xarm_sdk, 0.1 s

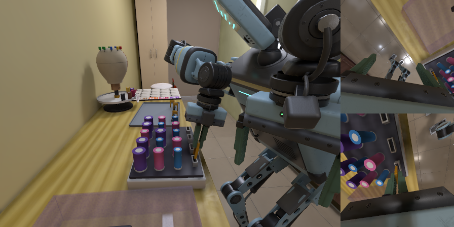R 423 73 124, 22 4 -98, -94 26 -20, 7. L 404 331 219, 0 0 -100, 47 -88 0, 110. Base. Camera 619 498 414, -23 -90 -38, -97 26 -2
right.set_servo_cartesian([422.6, 73.4, 123.5, -168.6, 5.5, -104.5])
right.set_gripper_position(51)
left.set_servo_cartesian([403.9, 331.0, 219.3, -180.0, -0.3, 28.3])
left.set_gripper_position(850)
base.move(0.0, 0.0, 0.0)

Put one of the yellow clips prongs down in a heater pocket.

right.set_servo_cartesian([422.4, 72.4, 120.3, -168.5, 5.6, -104.4])
right.set_gripper_position(0)
left.set_servo_cartesian([403.7, 331.0, 219.4, -180.0, -0.3, 28.3])
base.move(0.1, 0.1, 0.0)
